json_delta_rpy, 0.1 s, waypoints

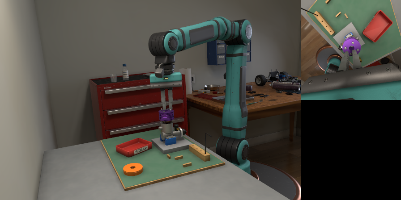R 488 224 157, 0 0 -100, 94 -35 0, 11. Camera 803 1072 372, -28 -94 -20, -95 30 -8

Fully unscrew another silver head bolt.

{"arm": {"position": {"x": 0.4, "y": -0.1, "z": -0.3}, "rotation": {"roll": -0.1, "pitch": 0.0, "yaw": -28.5}}}
